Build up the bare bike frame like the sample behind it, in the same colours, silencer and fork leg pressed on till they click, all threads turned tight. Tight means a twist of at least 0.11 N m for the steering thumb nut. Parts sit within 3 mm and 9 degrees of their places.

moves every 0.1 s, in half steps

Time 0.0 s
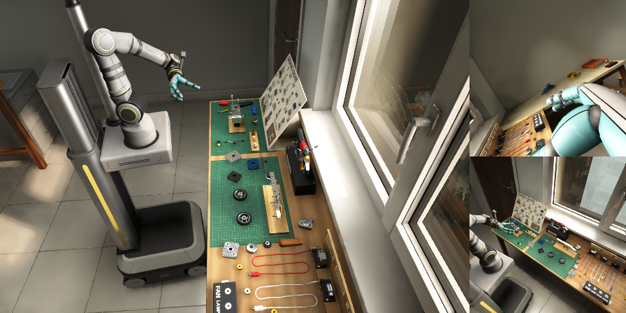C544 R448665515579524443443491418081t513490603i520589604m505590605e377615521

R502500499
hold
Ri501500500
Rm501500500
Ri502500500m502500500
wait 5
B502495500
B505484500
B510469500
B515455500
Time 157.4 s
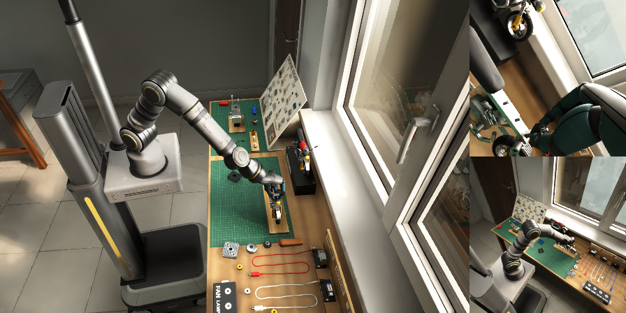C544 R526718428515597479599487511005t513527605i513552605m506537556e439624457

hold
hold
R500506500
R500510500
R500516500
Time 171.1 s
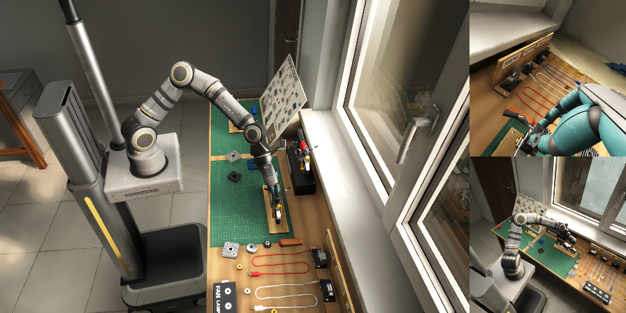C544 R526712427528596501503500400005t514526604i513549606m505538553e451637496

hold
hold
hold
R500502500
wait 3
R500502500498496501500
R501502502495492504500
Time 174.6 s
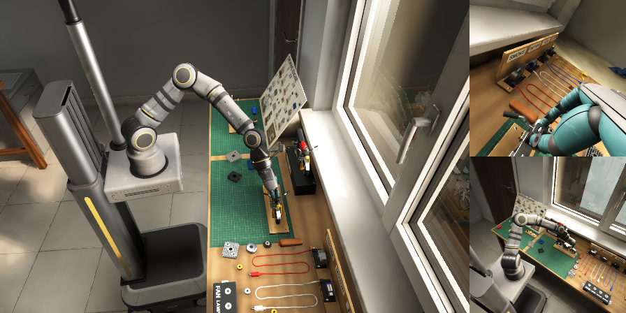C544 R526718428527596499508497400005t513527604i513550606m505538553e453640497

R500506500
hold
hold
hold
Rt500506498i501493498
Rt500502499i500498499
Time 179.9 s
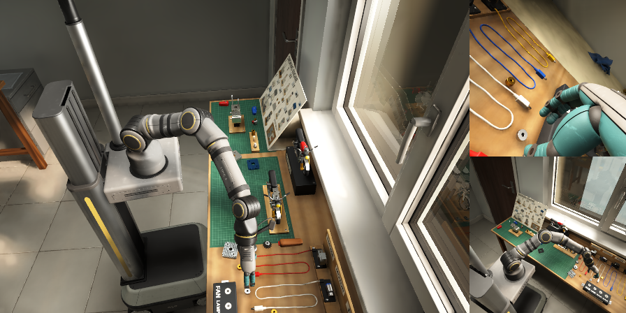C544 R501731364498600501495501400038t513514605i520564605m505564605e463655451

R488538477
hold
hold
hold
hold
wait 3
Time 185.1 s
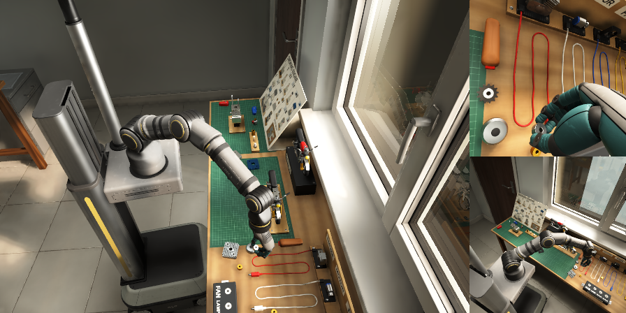C544 R507730389454586522563549439011t513527604i520551605m505550605e457650443

R532462578534420503500
R531460576534420498500
R532460573532418493500
R528458569530418489500
R529458566528418485500t500509497
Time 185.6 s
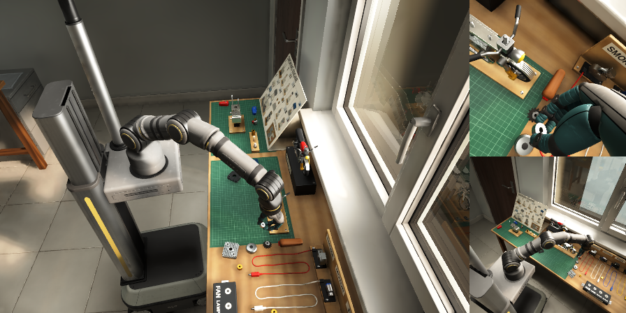C544 R514721405446583511584555498011t513527604i520551605m505550605e455649441

R528458564527418482500
R529460561525418478500
R528460558526418475500
R526462554525420472500
R524464550523420468500
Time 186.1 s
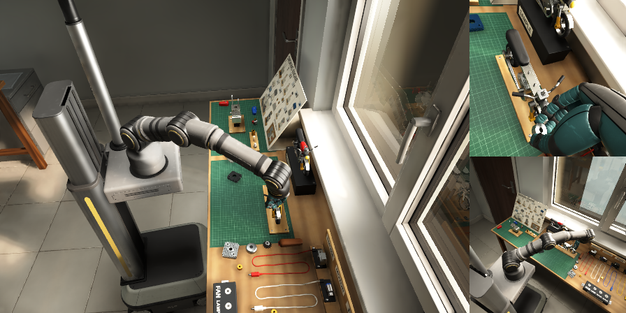C544 R520713417458591497574536557011t513527604i520551605m505550605e455651440

R524468549523422464500
R521474543522422460500
R518486536522426460500
R516498530518432461500
R510512522514448468500
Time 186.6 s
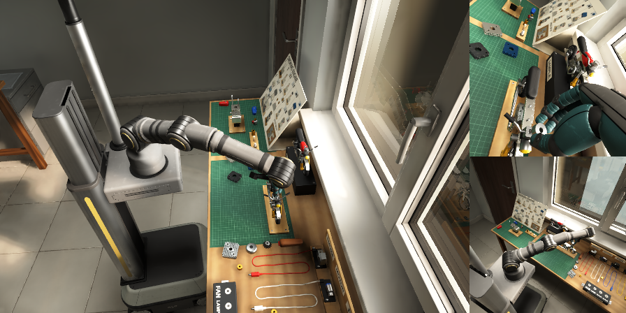C544 R525708425485599495540511591011t513527604i520551605m505550605e456654438

R506524513509462476500
R502520505506478484500
R501512502
hold
hold
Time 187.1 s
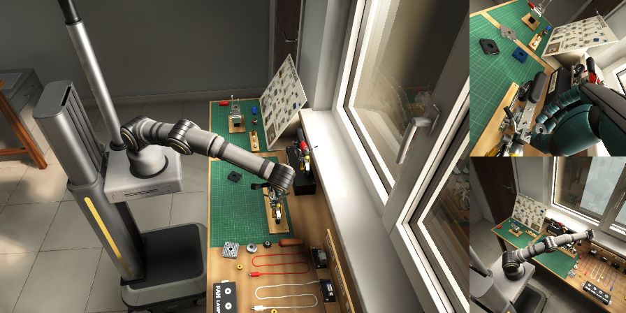C544 R527712428500600500520500598011t513527604i520551605m505550605e456656436

hold
R500502500
R498506501
R498508501
hold
R500504500
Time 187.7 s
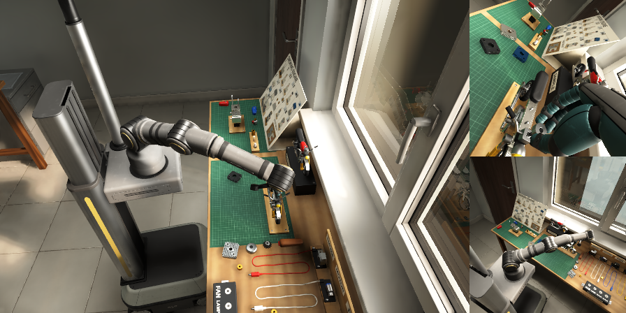C544 R527713428500600500520500598011t513527604i520551605m505550605e455655436

R500504500
R500506500
R500506500
R500508500
R500508500
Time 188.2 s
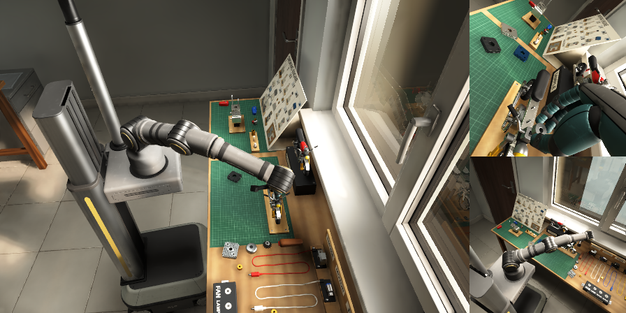C544 R527714428500600500520500598011t513527604i520551605m505550605e455656436

R500508500
R500506500
R500504500
Rt499509498i499494498m501497499
hold
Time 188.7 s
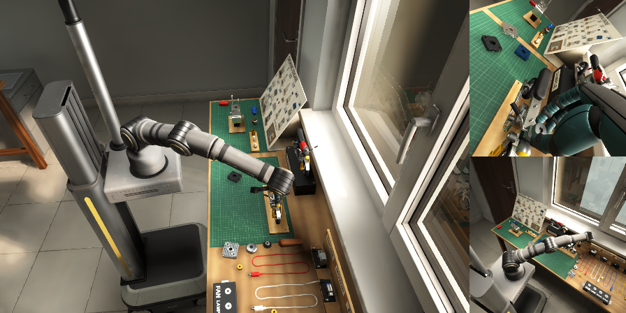C544 R527716428500600500520500598011t513527604i520551605m505550605e455656436

hold
R501500502500516500500
R501500502500534500500
R500500500500558500500e463430505
R502500499502576499500
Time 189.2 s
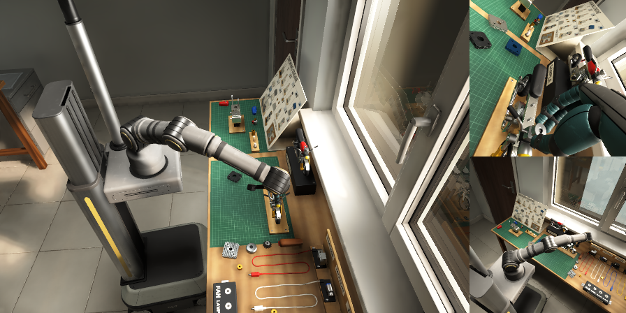C544 R527716428500600500536500593011t511527605i520550605m506550605e452650436

R502500499502588499500t502510497
R500500500500594500500
R500500500500594500500
R500500500500594500500
R500500500500594500500
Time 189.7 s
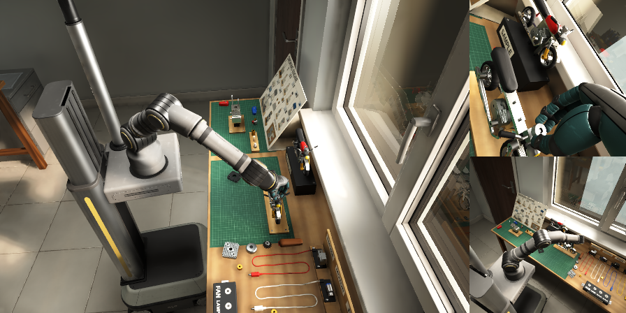C544 R527716428500600500586500551011t511527605i520550605m506550605e443634442

R500500500500594500500
R500500500498592501500
R500502500498592501500t503510497m499496498
R500502500498592501500
R500502500500594500500
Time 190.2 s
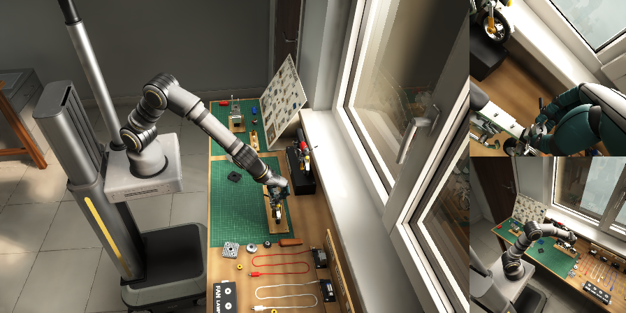C544 R526716428499600500599501484011t511527604i520550605m505550605e441626457

R500502500500594500500
R500502500500594500500
R500500500498594501500
R503500501496594502500
R503498501496594502500
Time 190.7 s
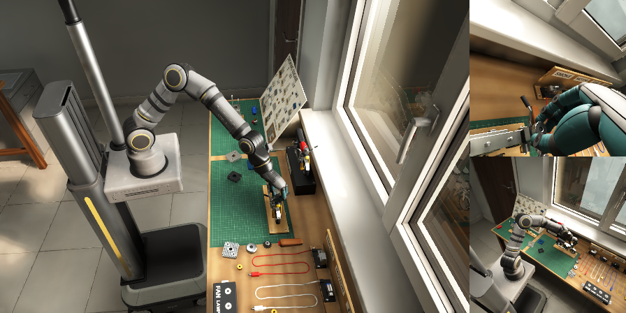C544 R526716428500600502565501424011t512527604i520551605m505550605e451633486

R503498501496594502500
R503498501496594502500
R503500501496594502500e548600534
R503500501498594501500
R500500500498594501500t504510497
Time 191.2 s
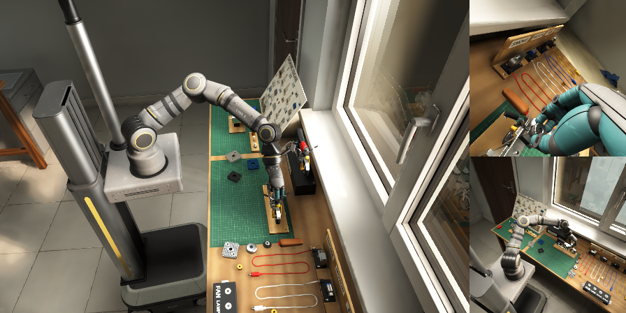C544 R527716428500600500502500400011t512527604i520550605m505551605e460653498

R500502500501594502500
R500502500501592502500
R500502500501578502500
R498500501501560502500
R498500501501536502500t501509498m500494498
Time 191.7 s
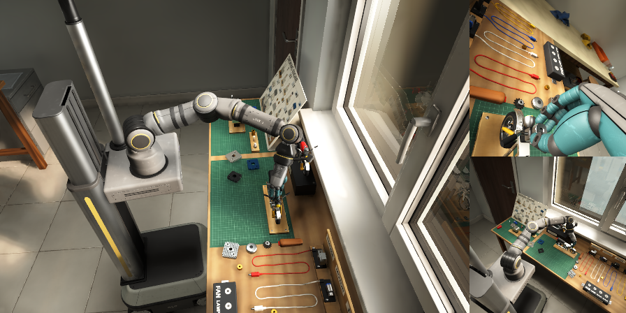C544 R527716428500600499444500417011t514528604i520550605m505551605e469664486

Rt501507498m500495498
Rt500505499i499496499m500496499
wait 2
Rt500503499i500498499m500498499
Rt500501500i500500499m500500499
Rt500499500i500501500m500501500
Rt500498500i500502500m500502500
Rt500498500i500502500m500502500
